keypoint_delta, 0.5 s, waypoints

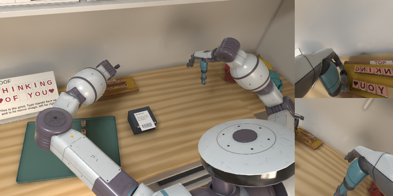R 356 772 950, 0 100 0, -39 0 92, 119, tips 21 -14 152, 30 130 154, 6 130 155. L -200 984 968, 0 100 0, 85 0 -53, 9, tips 24 -36 133, 27 -75 135, 9 -55 79. Base. Camera 1018, 9 72 69, 99 -12 0

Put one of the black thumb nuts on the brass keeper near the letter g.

R500500500i500500500m500500500 L500503500492500505508500495t500496498i500504498m500500500 B500500500
